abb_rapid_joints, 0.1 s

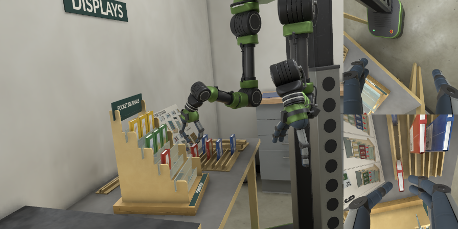R joints -25 -4 113 -31 -88 -126, 449 -103 138, -3 3 -100, -83 55 4, 32, tips 0 -25 145, 12 23 146, -12 24 146. L joints 49 -6 129 -16 -103 -145, 281 463 206, 0 -26 -97, 0 97 -26, 126, tips 0 75 145, 12 -74 147, -12 -74 147. Torso joints 662. Base. Camera 793 1304 504, -18 -97 -16, -97 20 -11
T_ROB_R: MoveAbsJ [-25.4,-3.6,112.9,-31.3,-87.8,-125.6], vmax, fine, tool0;
T_ROB_R: g_MoveTo 31.7;
T_ROB_R: Set_thumb [0.0,-25.2,145.4];
T_ROB_R: Set_index [11.5,23.4,146.3];
T_ROB_R: Set_middle [-11.5,23.8,146.3];
T_ROB_L: MoveAbsJ [49.2,-6.2,129.0,-16.4,-102.9,-145.3], vmax, fine, tool0;
T_ROB_L: g_MoveTo 126.1;
T_ROB_L: Set_thumb [0.0,75.2,145.4];
T_ROB_L: Set_index [11.5,-74.1,146.5];
T_ROB_L: Set_middle [-11.5,-74.1,146.5];
Set_torso [661.9];
Set_base [0.0,0.0,0.0];

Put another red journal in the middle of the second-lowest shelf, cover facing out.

T_ROB_R: MoveAbsJ [-25.6,-3.9,111.7,-31.9,-86.8,-124.9], vmax, fine, tool0;
T_ROB_R: g_MoveTo 25.3;
T_ROB_R: Set_thumb [0.0,-20.2,145.3];
T_ROB_R: Set_index [11.5,19.4,146.3];
T_ROB_R: Set_middle [-11.5,19.8,146.3];
Set_base [0.1,0.0,0.0];
